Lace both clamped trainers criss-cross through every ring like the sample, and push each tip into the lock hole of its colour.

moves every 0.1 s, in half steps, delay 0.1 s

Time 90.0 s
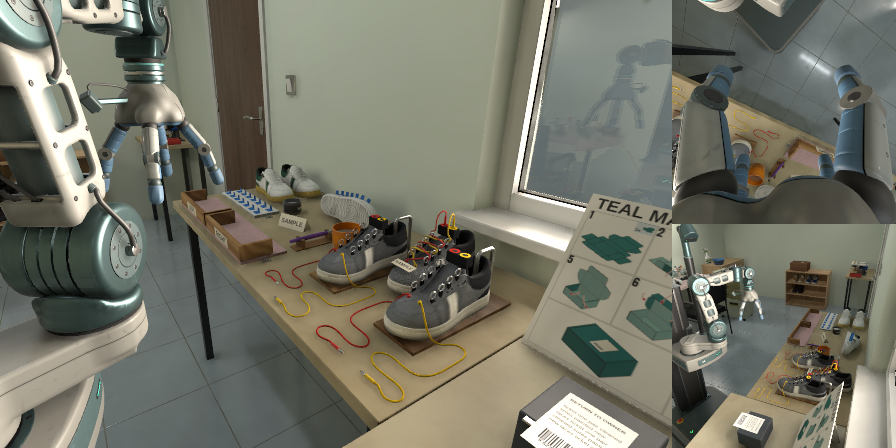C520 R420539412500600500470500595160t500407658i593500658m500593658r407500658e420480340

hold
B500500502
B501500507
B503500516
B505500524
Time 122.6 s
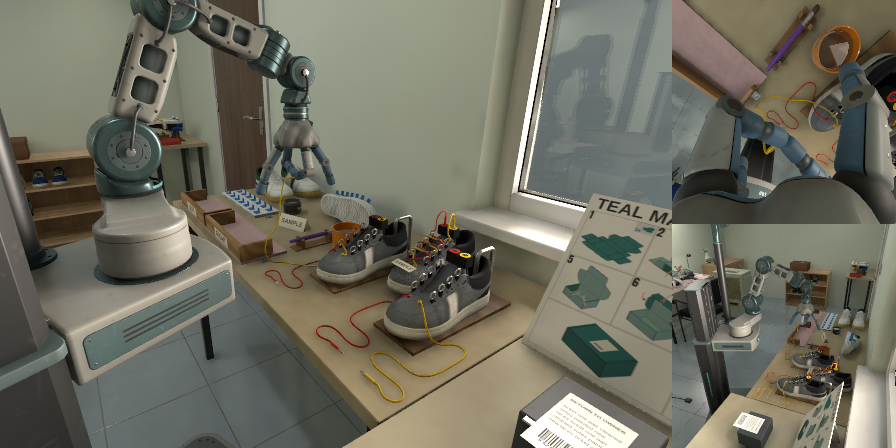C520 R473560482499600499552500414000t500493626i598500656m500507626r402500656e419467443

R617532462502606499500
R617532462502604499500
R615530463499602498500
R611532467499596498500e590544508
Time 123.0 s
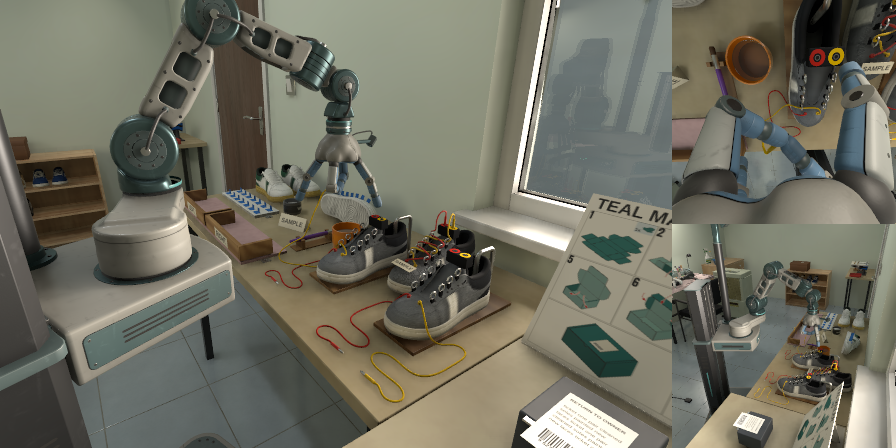C520 R501567472499600500466500406000t500493626i598500656m500508626r402500656e438472446

R599534477500574497500
R582534489500548497500
R562534500502524499500
R544534505
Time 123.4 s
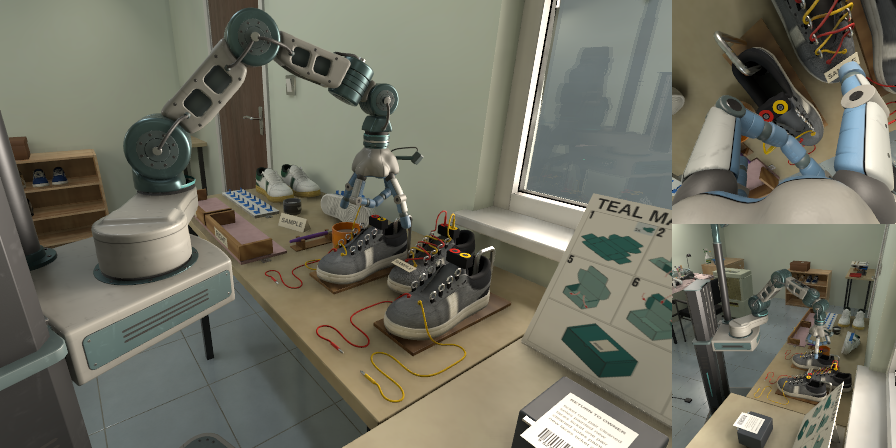C520 R521574468499600500426499433000t500493626i598500656m500507626r402500656e457480447

R524528503
R511522504
R504516502
R500510500
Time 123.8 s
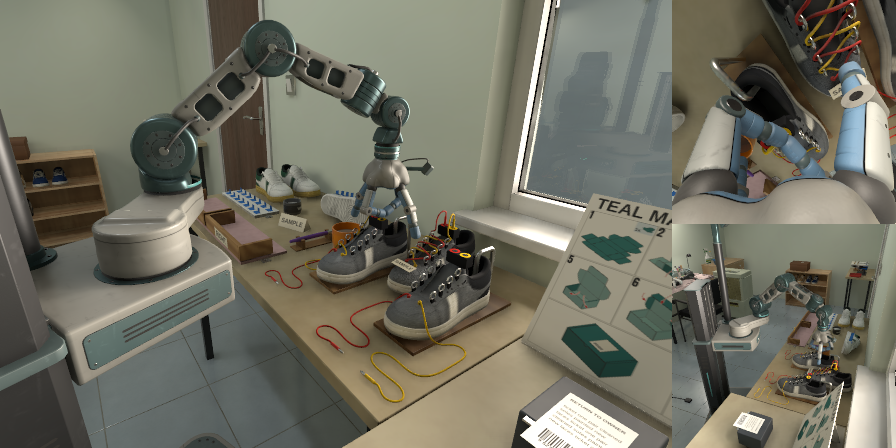C520 R526580469500600500425500433000t500493626i598500656m500508626r402500656e464485448

R500504500
hold
R500500500
hold
Rt500504497m500492492
Rt500501499m500497497
Rt500499500m500501500
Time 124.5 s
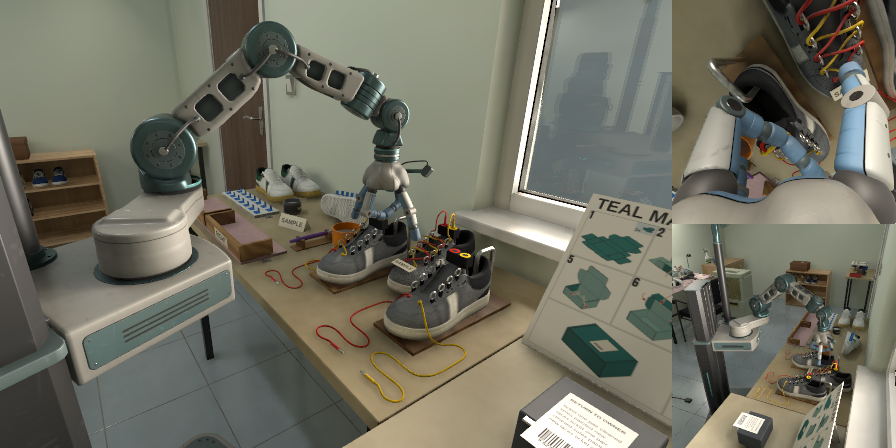C520 R526581469500600500426500433000t500493626i598500656m500508626r402500656e464485449

Rt500497500m500503500
Rt500495500m500506500
Rt500492500i513500493m500507500r487500493
Rt500494501i518500490m500505501r482500489
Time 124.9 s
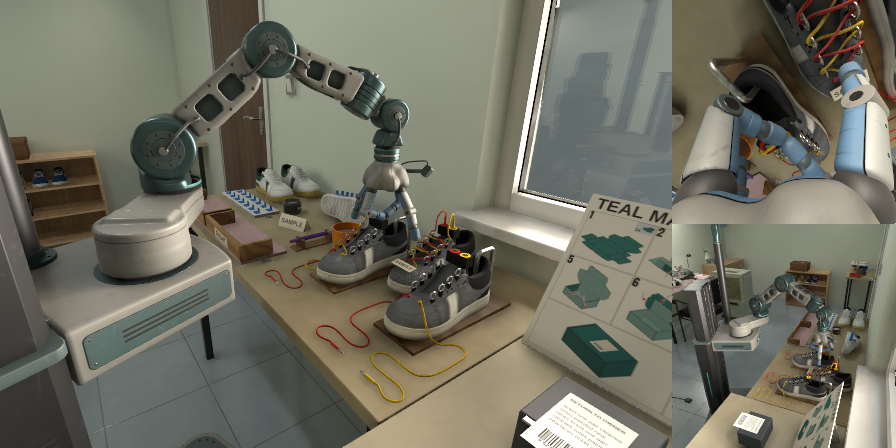C520 R526581469500600500426500433001t500490626i598500656m500510626r402500656e464485449

Rt500497501i521500487m500503501r482500488
R498500501r485500489
R492500509i508500493r490500492
R486502517i506500495r493500494
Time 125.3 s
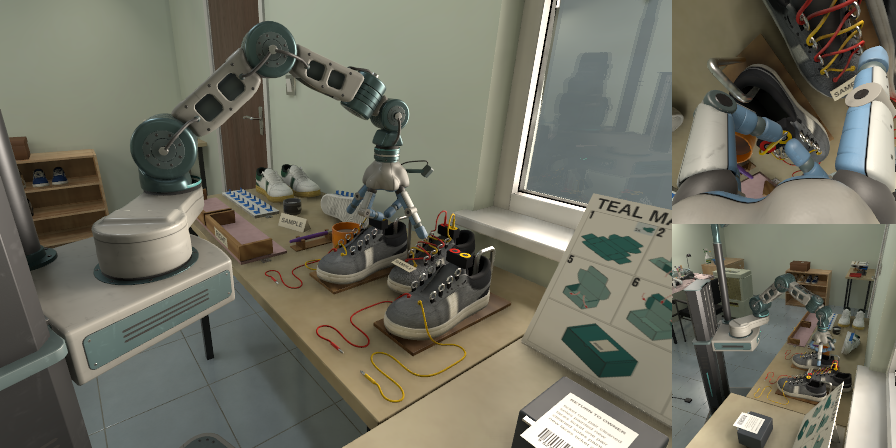C520 R526581469500600500426500433012t500484627i618500644m500515627r383500644e464485449

R481502521
R481502518i503500497
R488500513
hold
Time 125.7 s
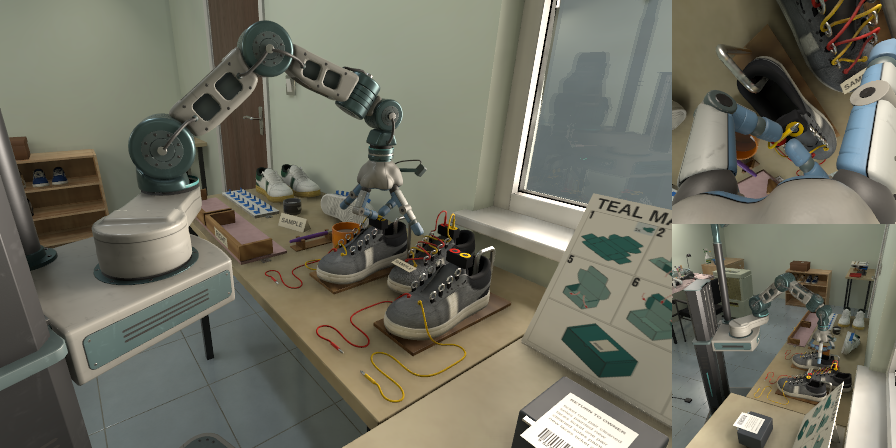C520 R523581473500600500426500433012t500484627i623500639m500515627r377500639e461485450

hold
hold
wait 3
Rt500505500m500495500
hold
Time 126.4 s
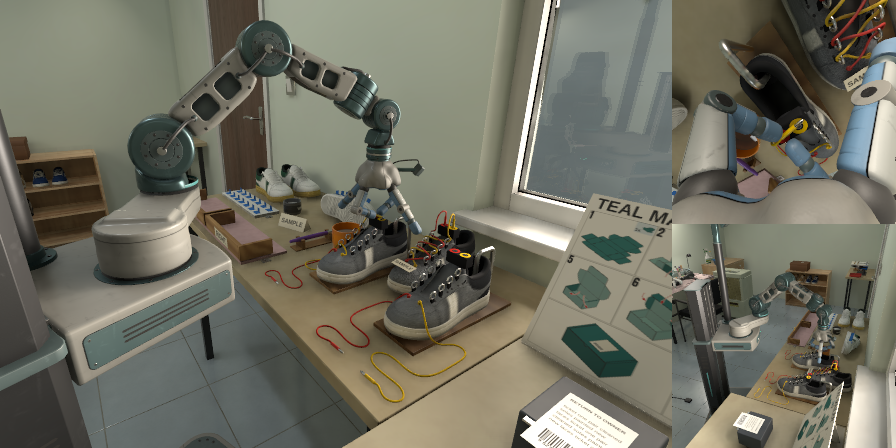C520 R522581474500600500426500433012t500484627i624500638m500515627r376500639e461485450

Rt500505500m500495500
Rt500505500m500495500
Rt500505500m500495500
Rt500501499m500498499
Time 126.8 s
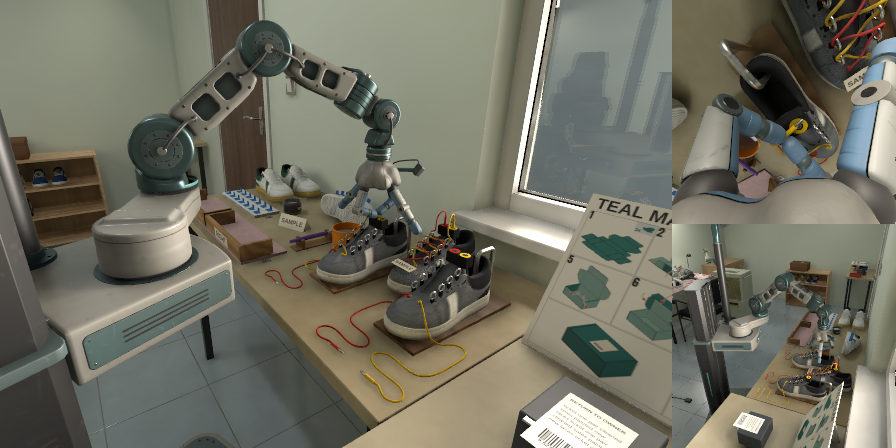C520 R522581474500600500426500433000t500491628i624500638m500510627r376500639e461485450

Rt500502498i498500501m500496497r502500501
Ri497500503r503500503
R500498500t500503498i495500504r504500504
R500492500i494500505r506500505
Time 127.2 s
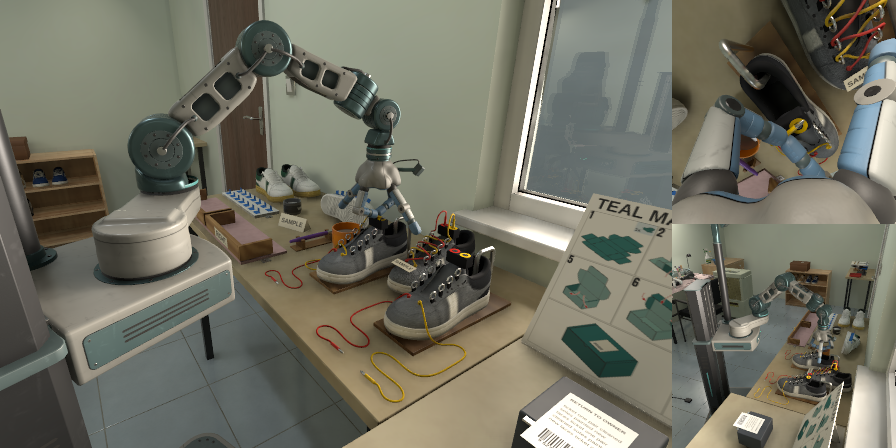C520 R522581474500600500426500433000t500492627i622500640m500508627r378500640e461485450

R489490493503500495500i494500504m500496497r504500503
R473494483511498488500i493500505m500495496r503500503
R450504472522496479500t500503497i494500505r505500504
R428520458531494471500
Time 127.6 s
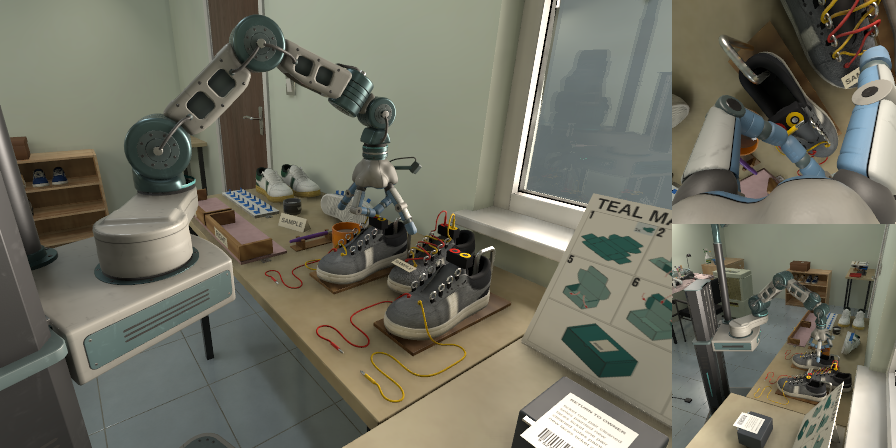C520 R519580472504600504426505433000t500492627i615500645m500508628r383500644e457482448

R424530456534492469500t500504497i494500504m500494495r503500502
R435534463529492473500t500504496i499500501m500493494
R461536478519494482500t500505496r502500501
R489536493508494491500i498500501m500492493r505500503e503514485
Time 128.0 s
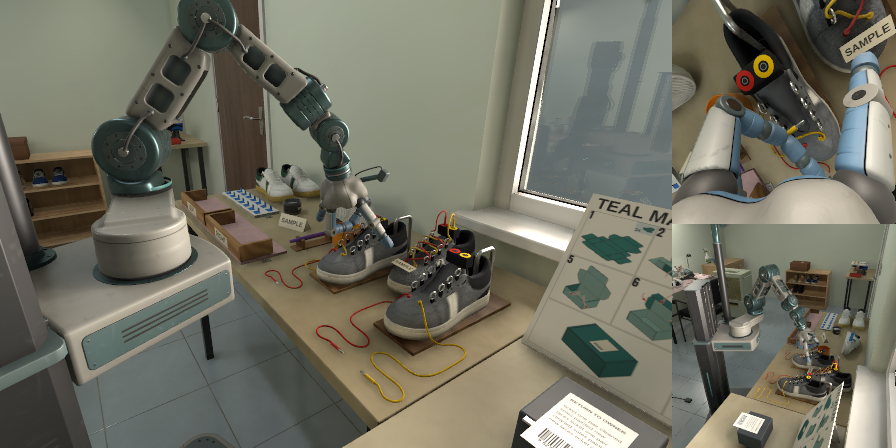C520 R505586464523594526434535434000t500492627i610500650m500508628r387500647e440475435

R506530500502494496500t500505495i499500500r507500504
R508520501499496498500m500491492r507500505
R507510499499498498500t500506495i496500502r507500504
Ri493500504r506500503
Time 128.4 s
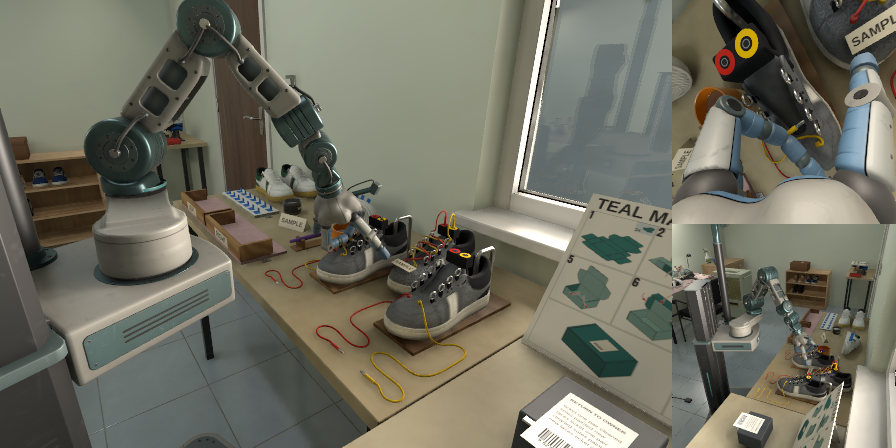C520 R505592464527591531439541432000t500492627i609500650m500508628r393500651e442477433

Ri493500504r503500501
Ri493500504m500491491r504500502
Ri494500503r504500502
hold
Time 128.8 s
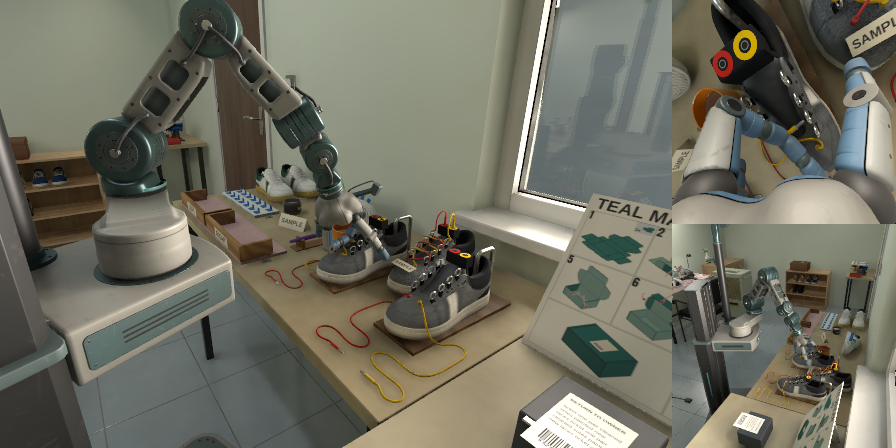C520 R505592464527591530439541432000t500493628i602500654m500508628r399500654e443478434

hold
R504500499501504502500
R509498495503510503500
R514498491505514503500
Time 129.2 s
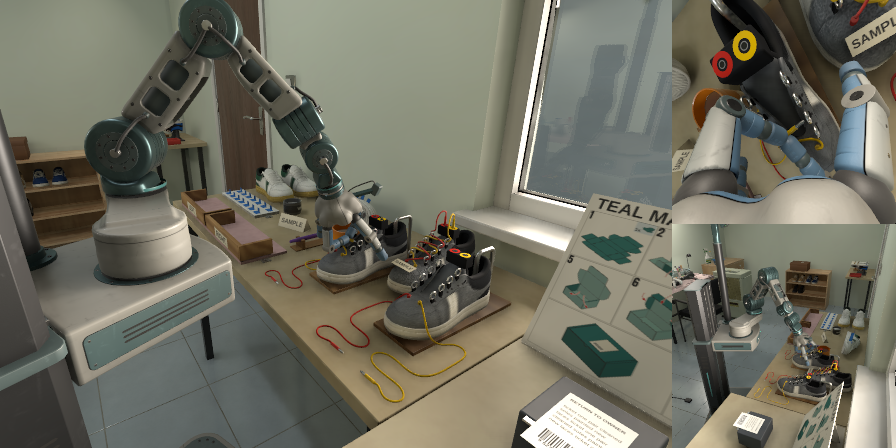C520 R505592464527591530438541433000t500493628i598500655m500508628r402500656e443478434

R516498491507516505500
R517500489507520505500
R515502490505522503500
R512502490505518503500
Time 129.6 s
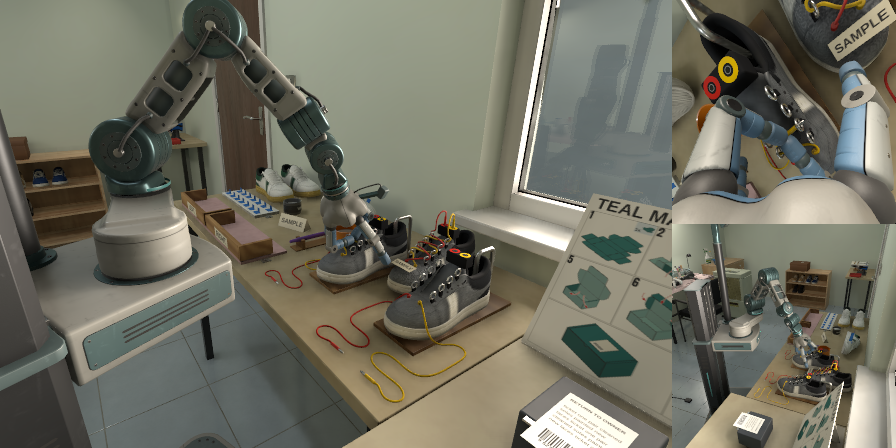C520 R509592462528591531429541443000t500493628i598500655m500508628r402500656e445478433

R509500492504514502500
R506500495503508500500
hold
hold
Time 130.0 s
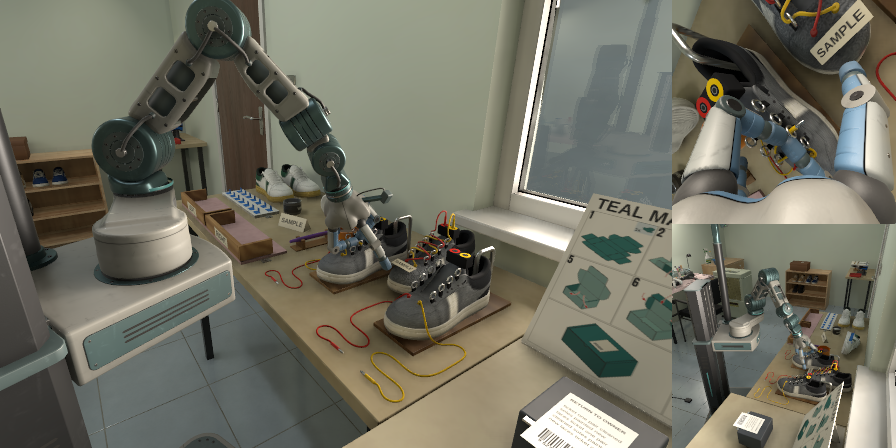C520 R511592460530590531423542452000t500493628i598500655m500508628r402500656e446478432

hold
Rt500505495i502500499m500492492r498500499
Rt500499497i512500493m500498495r488500493
Rt500493499i519500488m500506499r481500488
Rt500492500i522500485m500508500r477500484
Rt500493502i516500488m500509502
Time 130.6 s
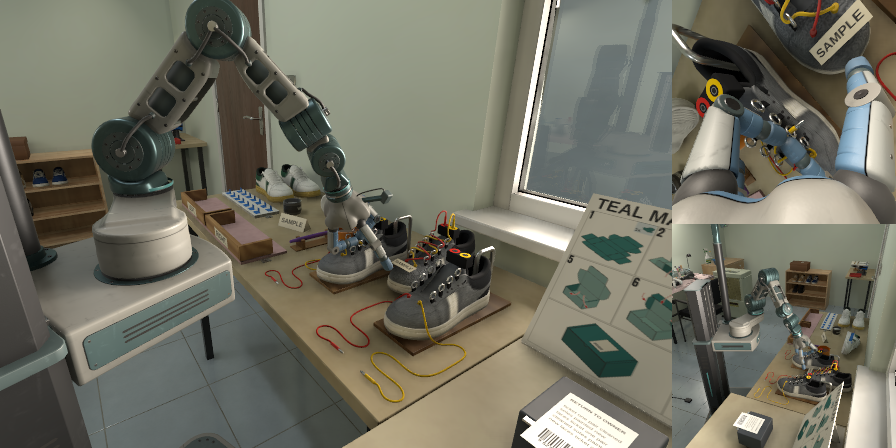C520 R511592460530590531423542452000t500490626i608500650m500508626r393500650e446478432

Rt500496501m500505501
hold
Rt500498501
R499494498
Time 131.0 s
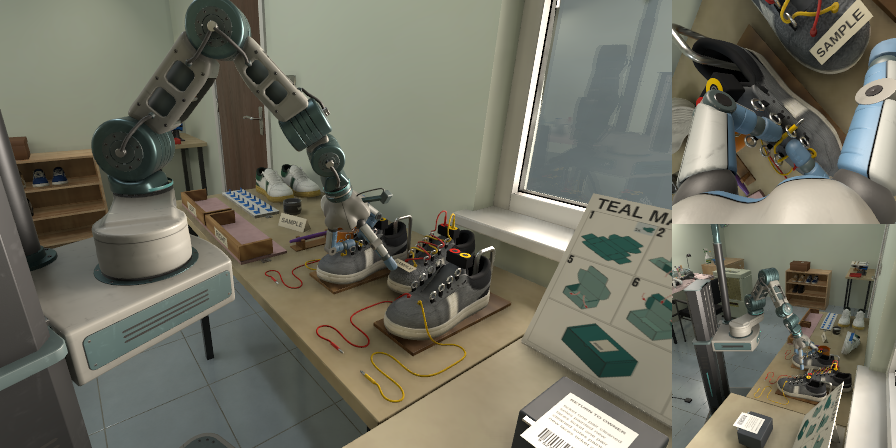C520 R511592460530590531423542452014t500484627i623500639m500516627r377500639e446478432

R496486495
R494480492
R492476491497500500500t500501499
R498482486495500497500
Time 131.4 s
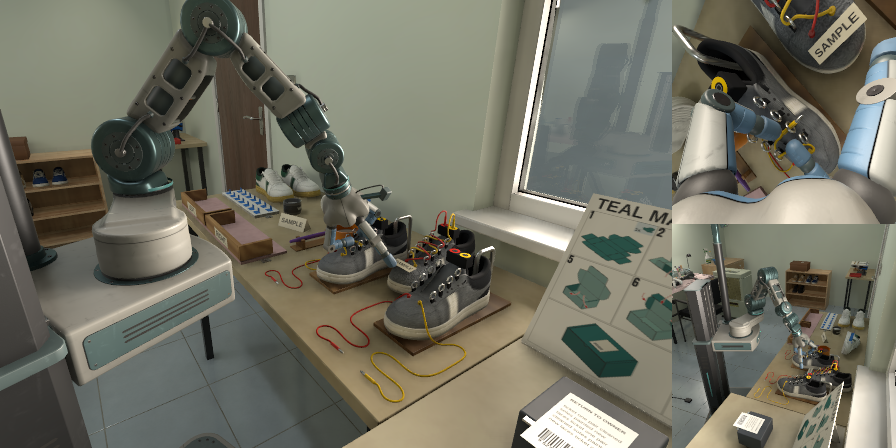C520 R510590459530590531423542452015t500482628i624500638m500517627r377500639e444477432

R509494479491500495500
R517508480489502493500t500501500
R517516489491502495500
R513522497
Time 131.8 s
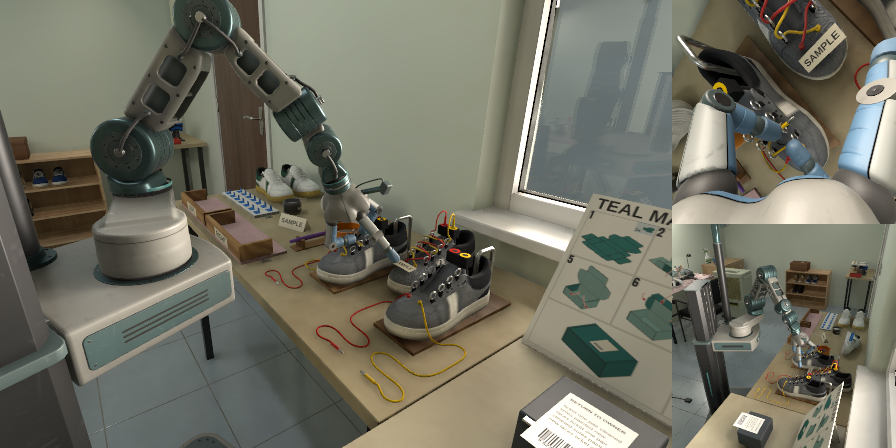C520 R512588455533591525424542450014t500483627i624500638m500517627r377500638e442475432

R513522503
R508520504
R505514503
R503508503
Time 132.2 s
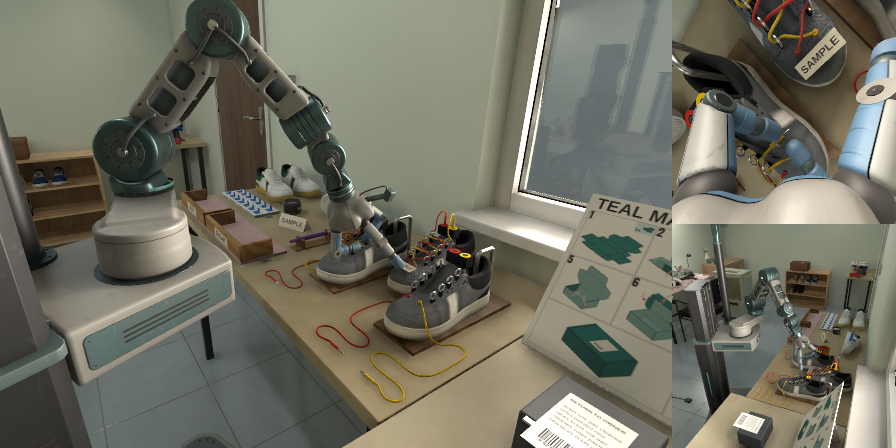C520 R514592455534591523424541449014t500484627i624500638m500517627r377500638e446478433

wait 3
Rm500499500
hold
hold
Rt500505500m500495500
hold
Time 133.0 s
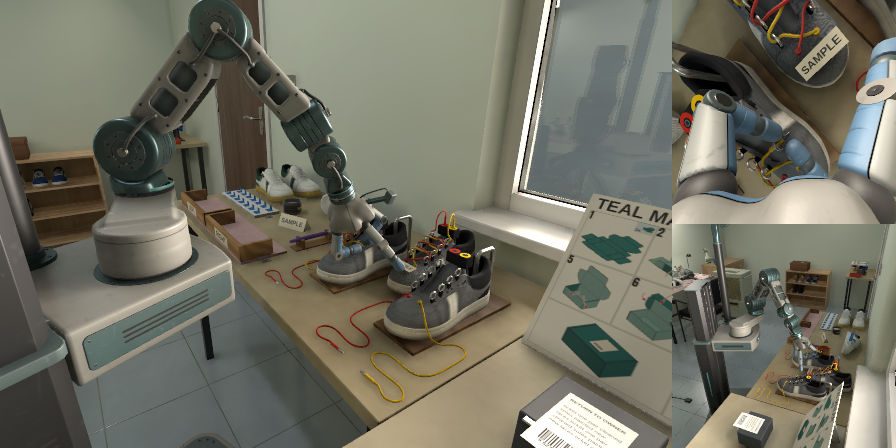C520 R514593456534591523424541450013t500484627i624500638m500516627r377500638e447479433

Rt500505500m500495500
Rt500505500m500495500
Rt500505500m500495500
Rt500505500m500495500
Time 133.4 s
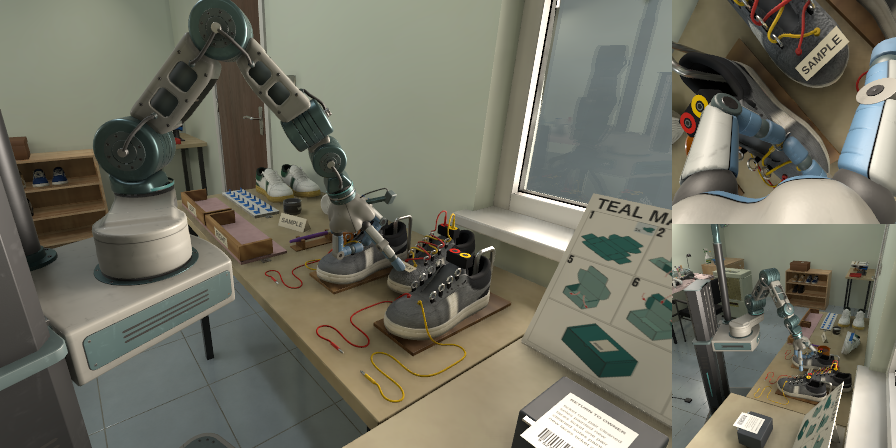C520 R514593456534591523424541450002t500490628i624500638m500511628r377500638e447479433

Rt500501498m500498497
Rt500501497i497500503m500497496r503500503
R502500499t500503497i496500504m500495496r505500504
R505500493i494500505r506500505
